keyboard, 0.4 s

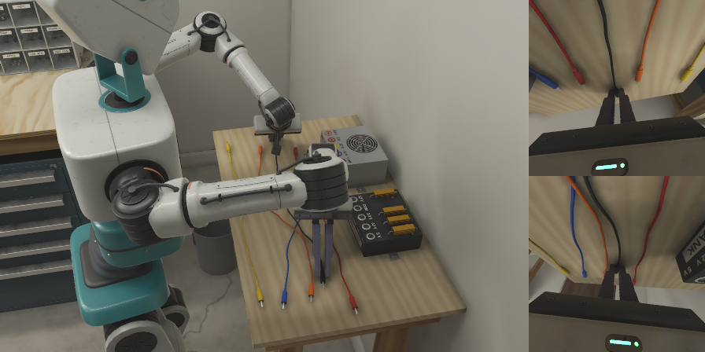R 121 937 766, -1 77 -64, 100 0 -1, 11. L 20 937 1281, -5 77 64, -100 0 -7, 11. Base. Camera 954, -1 65 76, 100 1 0

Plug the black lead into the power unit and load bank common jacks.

R> d1 r34 w1 i2 e1 l1 x10 L> d1 r36 s1 k2 q2 l2 x11
